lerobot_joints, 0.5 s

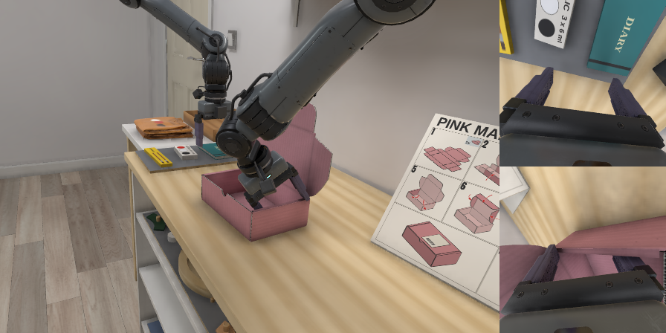R joints 51 19 -134 92 0 -69 48, 326 -94 52, 58 -2 -81, -81 12 -58, 86. L joints 23 55 -63 90 -54 -32 21, 341 349 78, 1 0 -100, 99 10 1, 94. Torso joints 638. Base. Camera -93 -693 402, 45 83 -34, 89 -46 6
{"right_j1.pos": 51.3, "right_j2.pos": 18.5, "right_j3.pos": -133.5, "right_j4.pos": 92.4, "right_j5.pos": -0.2, "right_j6.pos": -69.2, "right_j7.pos": 47.7, "right_grip.pos": 91, "left_j1.pos": 23.2, "left_j2.pos": 55.0, "left_j3.pos": -62.5, "left_j4.pos": 89.9, "left_j5.pos": -54.4, "left_j6.pos": -31.9, "left_j7.pos": 20.9, "left_grip.pos": 100, "t1.pos": 638.1, "forward.pos": 0.0, "left.pos": 0.0, "turn_left.pos": 0.0}

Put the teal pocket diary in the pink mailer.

{"right_j1.pos": 49.9, "right_j2.pos": 19.5, "right_j3.pos": -131.3, "right_j4.pos": 91.7, "right_j5.pos": -2.6, "right_j6.pos": -66.6, "right_j7.pos": 47.3, "right_grip.pos": 89, "left_j1.pos": 28.4, "left_j2.pos": 52.4, "left_j3.pos": -62.3, "left_j4.pos": 71.6, "left_j5.pos": -54.1, "left_j6.pos": -22.6, "left_j7.pos": 7.0, "left_grip.pos": 100, "t1.pos": 637.3, "forward.pos": 0.0, "left.pos": 0.0, "turn_left.pos": 0.0}
